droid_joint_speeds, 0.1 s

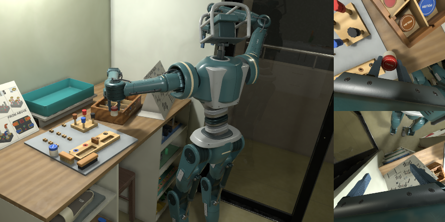R joints -21 142 61 103 -37 98 -145, 329 -172 472, 0 1 -100, -34 94 0, 110. L joints 58 84 -63 110 -95 86 13, 374 423 135, -1 0 -100, -23 -97 0, 39. Torso joints 490. Base. Camera -1042 1043 869, 74 -51 -43, -54 -84 7

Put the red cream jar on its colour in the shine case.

[0.00, 0.00, 0.00, -0.01, 0.00, 0.00, -0.01, 0.00, 0.73, -0.69, -0.44, -0.87, -0.09, 0.26, -0.32, 0.74, -0.001, 0.000, 0.000, 0.00]
